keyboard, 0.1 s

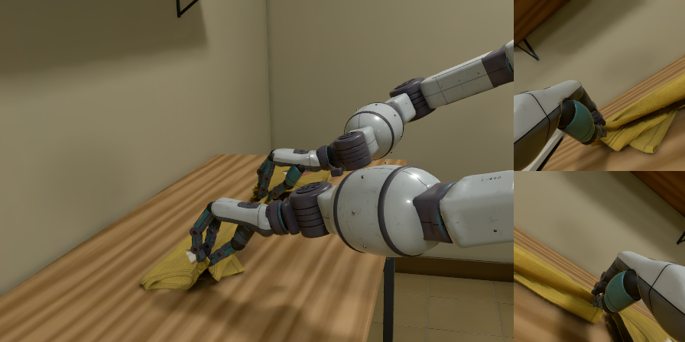R 7 456 1496, -56 81 17, -78 -58 24, 0, tips 20 46 154, 32 62 155, 6 63 154. L -116 456 1097, -57 81 17, 77 59 -24, 0, tips 21 -43 154, 28 -62 155, 7 -62 154. Base. Camera 1325, -1 26 97, 100 4 0

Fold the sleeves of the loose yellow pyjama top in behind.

R> d4 f4 s1 L> d4 f4 s1
